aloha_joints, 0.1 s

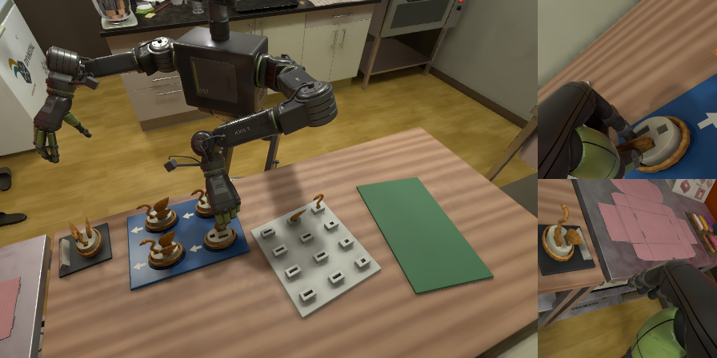R joints 78 57 -52 114 -117 96 -129, 493 -269 197, 1 0 -100, 100 -8 1, 96, tips 15 -12 123, 21 106 124, 4 106 125, -13 107 122, -28 104 102. L joints 108 33 -118 109 58 -88 120, 528 197 73, 11 7 -99, -75 -64 -13, 0, tips 15 -36 124, 17 -56 125, 7 -45 63, -10 -43 57, -22 -42 51. Torso joints 370. Base. Camera 912 444 728, -65 -19 -73, -30 95 2
[1.886, 0.582, -2.051, 1.899, 1.012, -1.537, 2.086, 0.00, 0.015, -0.036, 0.124, 0.017, -0.056, 0.125, 0.007, -0.045, 0.063, -0.010, -0.043, 0.057, -0.022, -0.042, 0.051, 1.363, 0.997, -0.907, 1.992, -2.040, 1.682, -2.251, 1.00, 0.015, -0.012, 0.123, 0.021, 0.106, 0.124, 0.004, 0.106, 0.125, -0.013, 0.107, 0.122, -0.028, 0.104, 0.102, 0.370, 0.000, 0.000, 0.000]

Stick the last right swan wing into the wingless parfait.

[1.884, 0.582, -2.052, 1.899, 1.011, -1.536, 2.086, 0.00, 0.015, -0.038, 0.123, 0.017, -0.054, 0.124, 0.007, -0.045, 0.063, -0.010, -0.043, 0.056, -0.022, -0.042, 0.052, 1.363, 0.997, -0.906, 1.992, -2.040, 1.683, -2.252, 1.00, 0.015, -0.012, 0.123, 0.021, 0.106, 0.124, 0.004, 0.106, 0.125, -0.013, 0.107, 0.122, -0.028, 0.104, 0.102, 0.370, 0.000, 0.000, 0.000]
